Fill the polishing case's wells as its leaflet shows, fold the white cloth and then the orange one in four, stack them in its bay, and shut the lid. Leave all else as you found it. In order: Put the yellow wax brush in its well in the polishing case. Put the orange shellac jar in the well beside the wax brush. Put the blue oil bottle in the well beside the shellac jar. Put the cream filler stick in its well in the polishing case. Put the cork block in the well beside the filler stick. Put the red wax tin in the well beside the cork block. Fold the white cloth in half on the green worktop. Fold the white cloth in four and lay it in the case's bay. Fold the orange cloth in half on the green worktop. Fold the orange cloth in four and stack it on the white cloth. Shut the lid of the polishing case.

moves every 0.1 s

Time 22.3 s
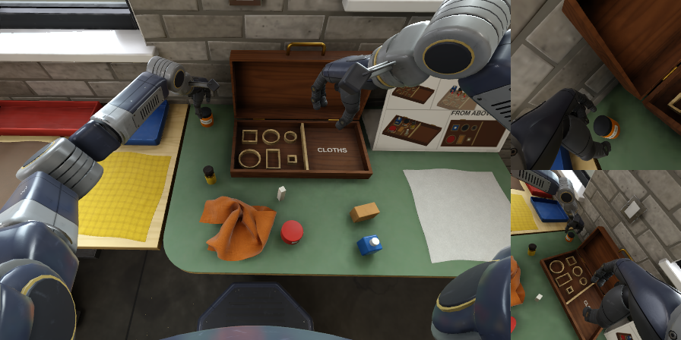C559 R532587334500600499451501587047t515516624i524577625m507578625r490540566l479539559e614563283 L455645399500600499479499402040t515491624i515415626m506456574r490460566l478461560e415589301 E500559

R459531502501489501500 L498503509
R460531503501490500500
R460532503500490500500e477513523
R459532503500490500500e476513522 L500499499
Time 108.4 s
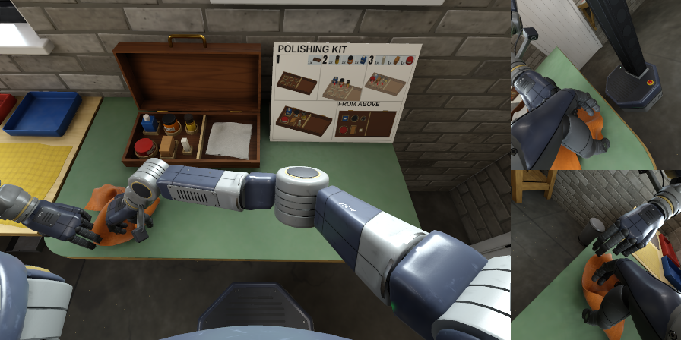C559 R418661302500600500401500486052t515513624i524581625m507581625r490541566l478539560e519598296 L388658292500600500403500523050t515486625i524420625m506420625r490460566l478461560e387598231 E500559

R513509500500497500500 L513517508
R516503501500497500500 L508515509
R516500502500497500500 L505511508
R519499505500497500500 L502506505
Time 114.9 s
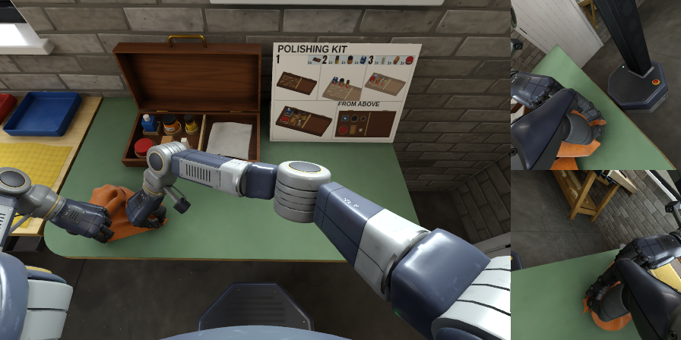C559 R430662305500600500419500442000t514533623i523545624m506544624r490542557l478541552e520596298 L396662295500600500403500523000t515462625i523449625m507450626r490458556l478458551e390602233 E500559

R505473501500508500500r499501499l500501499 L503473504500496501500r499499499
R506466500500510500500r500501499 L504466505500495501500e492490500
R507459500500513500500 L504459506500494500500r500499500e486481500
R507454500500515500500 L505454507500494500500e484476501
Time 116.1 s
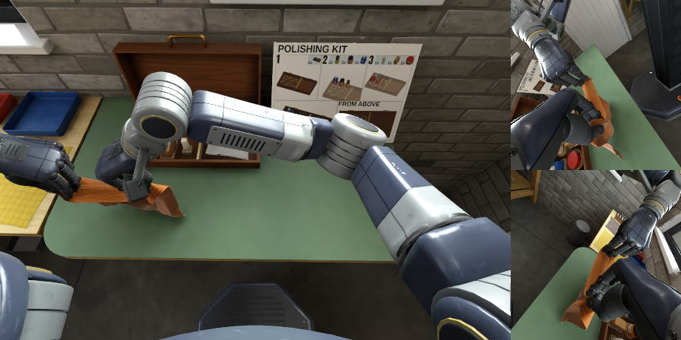C559 R442605302500600500400500501000t515533623i523545624m506543624r490543556l478542551e540582312 L406605302500600500400500495000t515462625i523449625m507450626r490457556l478458551e376577232 E500559

R530471476 L530471478
R530480474 L530480475
R528488476 L527488476
R523493479e512499501 L523493479500500499500e503500487
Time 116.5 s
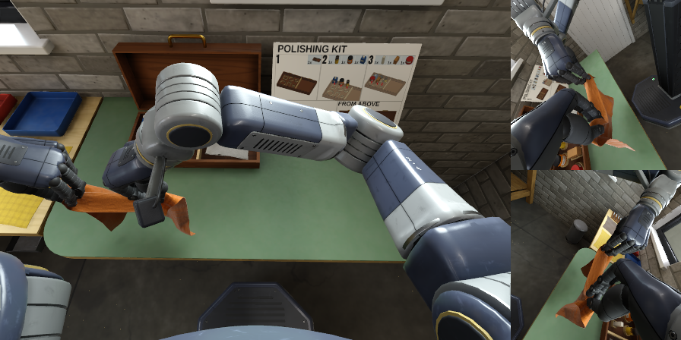C559 R454596292500600501400500506000t515533623i523545624m506544624r490543556l478542551e545581314 L418596292499600500400499492000t515462625i523449625m507450626r490457556l478458551e376576227 E500559

R518496483 L517497483
R513498488 L512499488
R507500493 L507499493
hold
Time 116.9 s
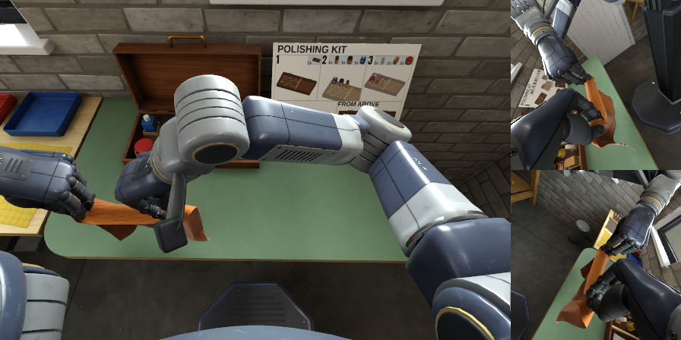C559 R459595287500600500400500506000t515533623i523545624m506543624r490543556l478542551e548581314 L424595287500600500400500492000t515462625i523449625m507450626r490457556l478458551e378576223 E500559

hold
hold
L501500499
R501499499
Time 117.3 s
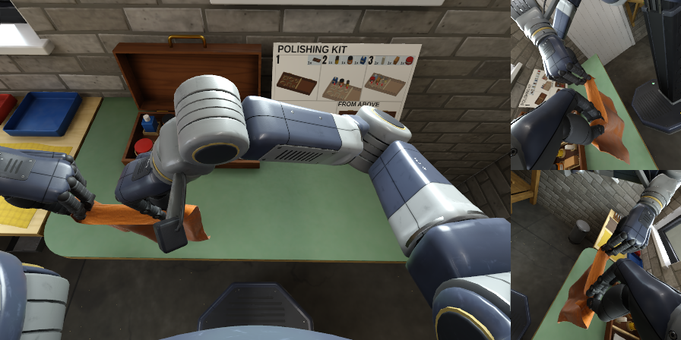C559 R459595287501600500400501506000t515533623i523545624m506544624r490543556l478542551e548581314 L424595287500600500400500492000t515462625i523449625m507450626r490457556l478458551e378576223 E500559

R501499499500501500500
hold
hold
hold
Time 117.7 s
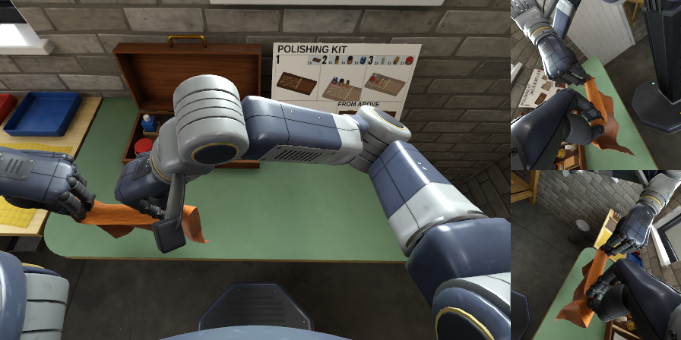C559 R459595287501600500400501506000t515533623i523545624m506543624r490543556l478542551e548581314 L424595287500600500400500492000t515462625i523449625m507450626r490457556l478458551e378576223 E500559

hold
R501501499 L501501499
R501508499 L501507499
R502515499 L501515499
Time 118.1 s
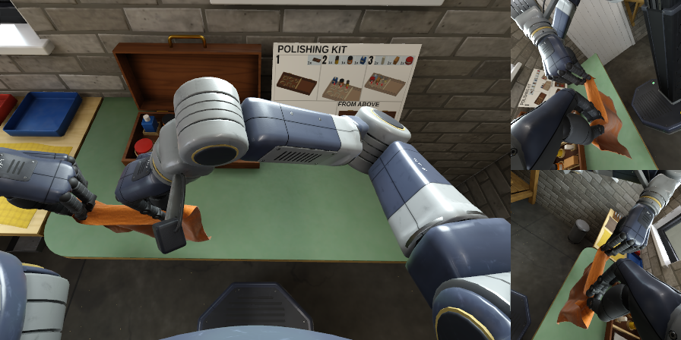C559 R459596287501600500400501506000t515533623i523545624m506543624r490543556l478542551e548582314 L424596287500600500400500492000t515462625i523449625m507450626r490457556l478458551e378578223 E500559

R502523500 L501523500e506513495
R502527503 L501527503e506513497
R501524515 L501524515
R501519529 L501518529
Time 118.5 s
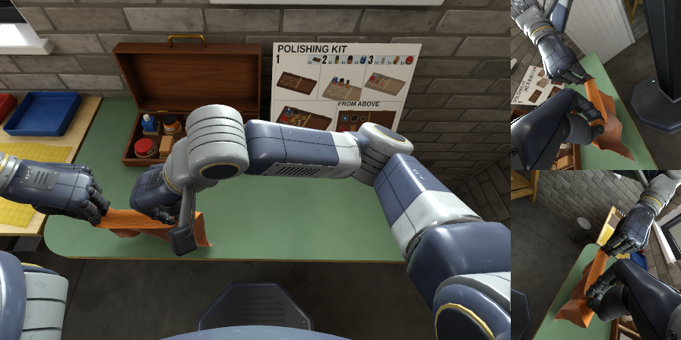C559 R459607291501600500400501506000t515533623i523545624m506544624r490543556l478542551e553588311 L424607290500600500400500492000t515462625i523449625m507450626r490457556l478458551e380583224 E500559

R501513538e514503498 L501512539
R501508542e510499500 L501508542
R502508543e508499500 L501509542
R502512541e506501499 L501511541
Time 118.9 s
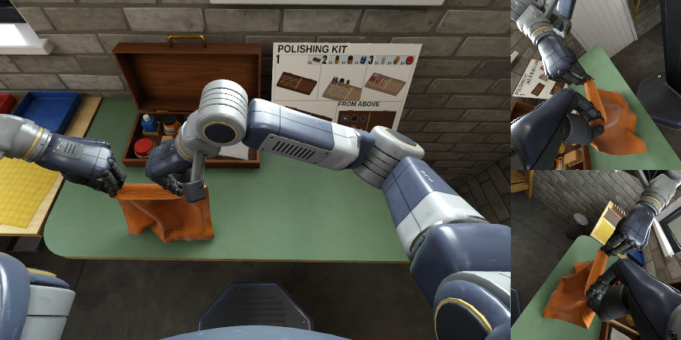C559 R459612308501600499400501506000t515533623i523545624m506543624r490543556l478542551e557589310 L424612308500600499400500492000t515462625i523449625m507450626r490457556l478458551e377583240 E500559

R501516539e504503498 L500516538
R501521537e502504498 L501521537
R501525535e500505497 L501525535
R501528533e498506497 L501527533
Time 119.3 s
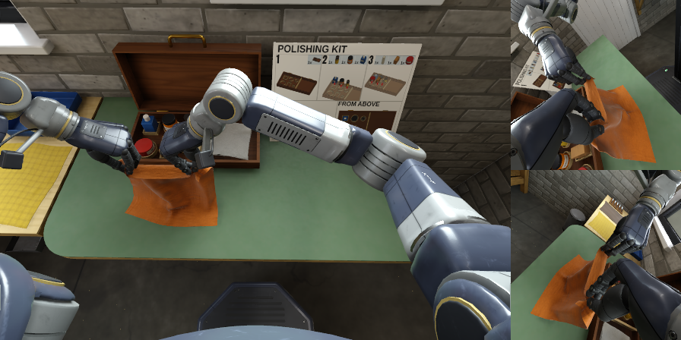C559 R459621325501600499400501506000t515533623i523545624m506543624r490543556l478542551e558591309 L424621325500600499400500493000t515462625i523449625m507450626r490457556l478458551e379584255 E500559

R501527530e496506497 L501526530
R502525527e495505498 L501524527
R501520523e494503498 L500521524
R501517519e493502499 L500517520
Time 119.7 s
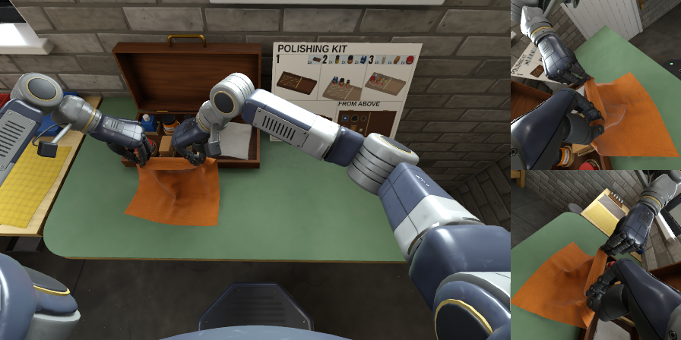C559 R459632338501600499400501506000t515533623i523545624m506544624r490543556l478542551e555592308 L423632338500600499400500493000t515462625i523449625m507450626r490457556l478458551e382586265 E500559

R501513515e494500500 L501513515
R501509511 L501509510
R501504505 L501504505
hold
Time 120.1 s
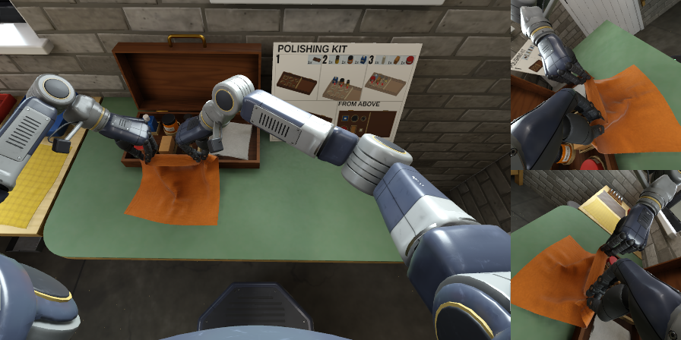C559 R459637343501600500400501506000t515533623i523545624m506543624r490543556l478542551e553592308 L423637343500600500400500493000t515462625i523449625m507450626r490457556l478458551e385587269 E500559

hold
hold
R501502493500502500500 L500502493500501500500
R501505485500503500500 L500505488500502500500
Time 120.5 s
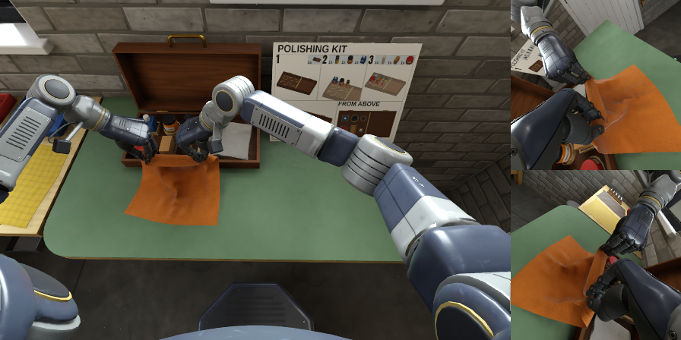C559 R459637342501600500400501507000t515533623i523545624m506544624r490543556l478542551e553593308 L423637342500600500400500493000t515462625i523449625m507450626r490457556l478458551e384587269 E500559

R500508478500503500500 L500507483500503500500
R500509474500504500500 L501508480500504501500
R500512470500505501500 L500512476500505501500e498505485
R499515467500506501500 L499515474500506500500e498506482
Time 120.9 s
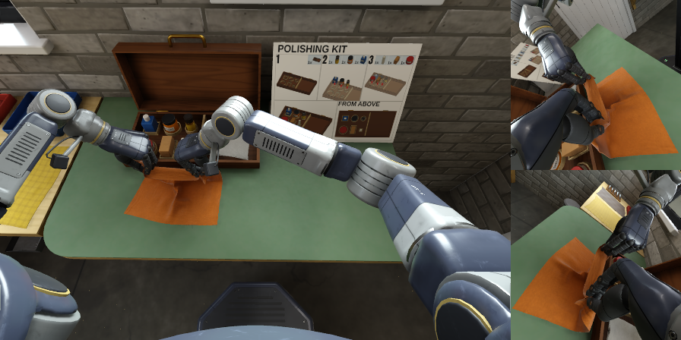C559 R459642332500600500401500513000t515533623i523545624m506543624r490543556l478542551e557599304 L423642334500600500400500499000t515462625i523449625m507450626r490457556l478458551e384590262 E500559

R498518466500505500500 L499518472500505500500e500509479
R498521467500503500500 L499520471500503500500e501512476
R498523470 L498521472e502512476
R499523474 L498522475e504511478
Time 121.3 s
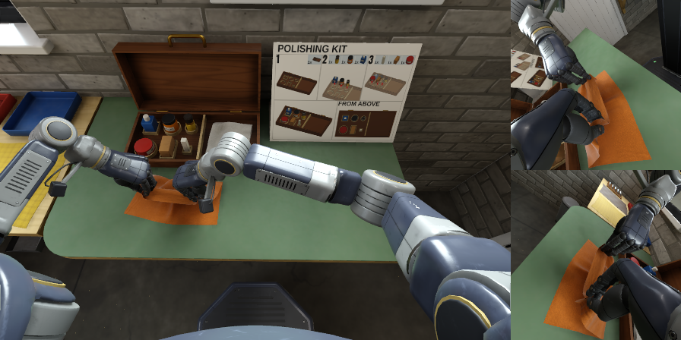C559 R458651318500600500402500518000t515533623i523545624m506543624r490543556l478542551e559606297 L422650322500600500400500504000t515462625i523449625m507450626r490457556l478458551e384595252 E500559

R499519479 L499520479
R499517482 L499517482
R500514486 L499513486
R500510490e500503497 L500509490
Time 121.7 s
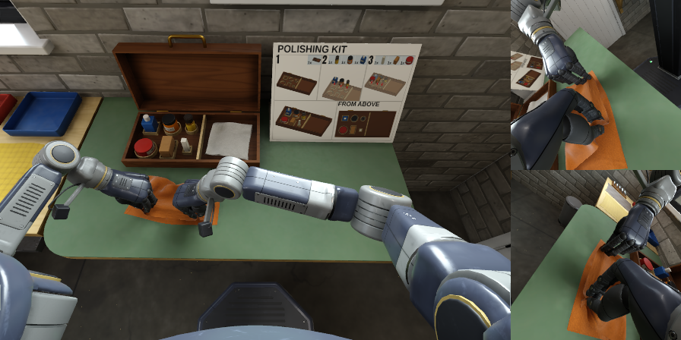C559 R457659310500600500402500518000t515533623i523545624m506543624r490543556l478542551e559611292 L422659314500600500400500504000t515462625i523449625m507450626r490457556l478458551e386599244 E500559

R500505494 L500504494
R501501498
hold
hold
Rt504528489i496490495m499491494r500500501l500499501 L500500499t504469485i498513494m497515491r500500501
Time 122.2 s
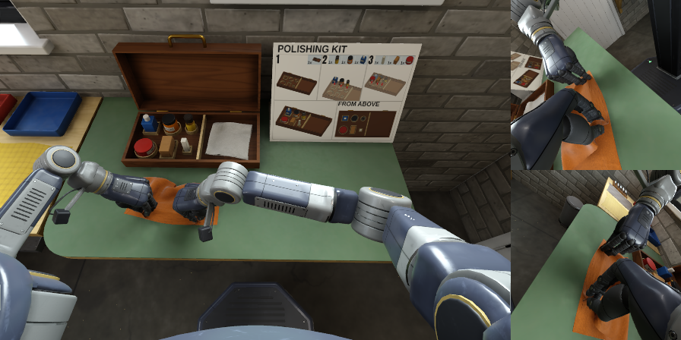C559 R457660309500600500402500518000t515533623i523545624m506543624r490543556l478542551e559611292 L421660313500600500400500504000t515462625i523449625m507450626r490457556l478458551e386599243 E500559

R502499499t502512496i500505500m500507499r500499504l501498502 L499500499t502488494i500499499m499499497r500501502l500501501
R503499499t500493500i502521502m501526503r500498508l501499505 L498499500t500511499i500483501m500482499r500501505l500501504
R504499498t500485501i501523501m501529502r500499506l501499505 L498499500t499519500i501478501m500477500r500502505l501502505
R505499498501500500500t499481502i499521500m500522501l500499503 L498498499t499523501i500480500m499480500
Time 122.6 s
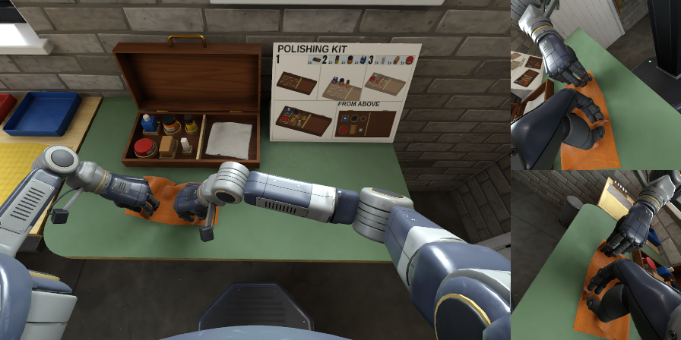C559 R458660309500600500402500518020t515529623i525563626m506566626r490541563l479540555e560611292 L420660313500600500400500504020t515469624i524435626m507434625r490458561l478460555e386599243 E500559

R505497498t500490501i499512500m500509499r500500502l500500502 L496497499t500512500i500490499m499491500r500500502
R506493498r500500502l500500502 L495493499i499497500r500500502l500500502
R507489498 L494489499r500500502
R508485498r500499501 L494485500i500501500r500500502l500500502
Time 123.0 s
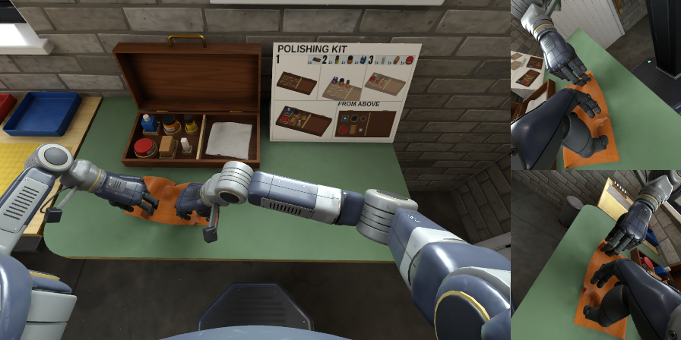C559 R460657309500600500402500518040t515519624i524574626m506575625r490541565l478540558e562612291 L418657313500600500400500504041t515481624i524425626m506425625r490459563l478461557e385598243 E500559

R508483498r500499501l500500501 L495482500r500500502
R507484498 L496483499l501500501e494491501
R505486498 L496486499r500501501l501500501e494491501
R503491498l501499501 L498492499r500501501
